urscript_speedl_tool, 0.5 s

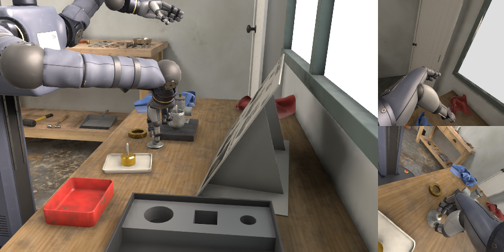R -92 358 939, 0 100 0, -23 0 97, 27, tips 14 26 124, 24 68 125, 6 68 125, -10 41 64, -22 40 57. L -57 50 1359, 83 50 -26, -41 23 -88, 96, tips 15 12 123, 21 -106 124, 4 -106 125, -13 -107 122, -28 -104 102. Base. Camera 396, 0 33 94, 100 -1 0

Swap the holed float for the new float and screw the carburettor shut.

speedl(in_tool([0.000, 0.001, -0.088, 0.00, 0.00, 0.00]), a=5) # right
rq_move(182) # right
set_thumb([0.000, 0.000, 0.000]) # right
set_index([0.000, 0.000, 0.000]) # right
set_middle([0.002, 0.000, 0.000]) # right
set_ring([0.000, -0.002, 0.002]) # right
set_little([0.000, -0.002, 0.004]) # right
speedl(in_tool([0.000, 0.000, 0.000, 0.00, 0.00, 0.00]), a=5) # left
rq_move(0) # left
set_thumb([0.000, 0.000, 0.000]) # left
set_index([0.000, 0.000, 0.000]) # left
set_middle([0.000, 0.000, 0.000]) # left
set_ring([0.000, 0.000, 0.000]) # left
set_little([0.000, 0.000, 0.000]) # left
set_base([0.000, 0.000, 0.000])
